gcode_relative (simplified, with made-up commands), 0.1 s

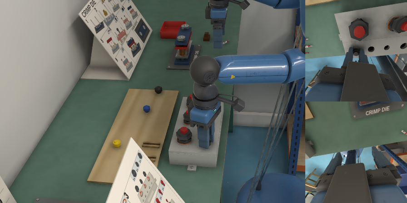R 315 -158 130, 0 0 -100, 0 -100 0, 94. L 307 327 58, 0 0 -100, -30 -95 0, 21. Base. Camera 181 1307 857, 22 -80 -55, -97 -21 -8

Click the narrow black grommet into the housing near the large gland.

T2 G91 G1 X0.0 Y0.0 Z-0.8 A0.0 B0.0 C0.0 S0.0
